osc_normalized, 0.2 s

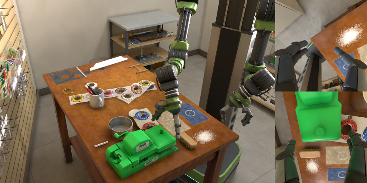R 649 83 97, 19 -4 -98, -23 -97 0, 126, tips 0 -79 143, 12 77 145, -12 77 145. L 397 282 93, 0 0 -100, 58 -82 0, 70, tips 0 44 144, 12 -43 145, -12 -43 145. Base. Camera 1387 571 827, -63 -57 -53, -67 74 1

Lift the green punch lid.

[-0.010, 0.004, -0.002, -0.042, -0.180, -0.001, -1.00, 0.000, 0.000, 0.000, 0.000, 0.000, 0.000, 0.000, 0.000, 0.000, 0.000, 0.000, 0.000, 0.000, 0.000, 0.000, -0.10, 0.000, 0.000, 0.000, 0.000, 0.000, 0.000, 0.000, 0.000, 0.000, 0.000, 0.000, 0.000]
